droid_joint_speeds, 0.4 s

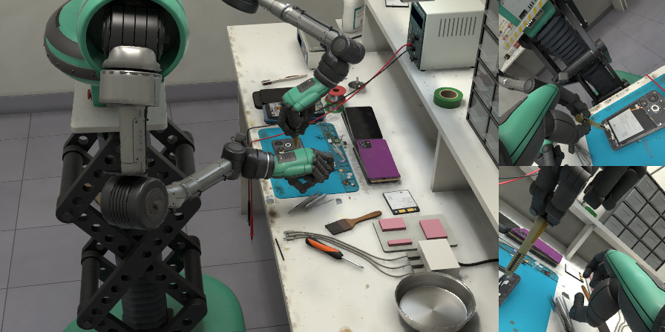R joints -7 32 -49 108 112 50 -86, 398 -94 815, 62 1 -79, 79 2 62, 16, tips 17 25 106, 17 68 107, 6 44 74, -10 41 66, -21 39 60. L joints 62 17 -78 77 96 -101 -116, 359 11 889, -1 -5 -100, 100 8 -1, 5, tips 15 -38 124, 24 -57 125, 6 -58 125, -10 -43 56, -22 -42 51. Torso joints 340. Base. Camera 75 -1509 1888, 9 81 -58, 99 -12 -1

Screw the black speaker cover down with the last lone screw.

[0.00, 0.00, 0.00, 0.00, 0.00, 0.00, 0.00, 0.84, 0.000, 0.000, 0.000, 0.000, 0.000, 0.000, 0.000, 0.000, 0.000, 0.000, 0.000, 0.000, 0.000, 0.000, 0.000, 0.15, -0.31, -0.24, -0.23, -0.20, -0.41, -0.92, 1.00, 0.000, 0.000, 0.000, 0.000, 0.000, 0.000, 0.000, 0.000, 0.000, 0.000, 0.000, 0.000, 0.000, 0.000, 0.000, 0.000, 0.000, 0.000, 0.000]
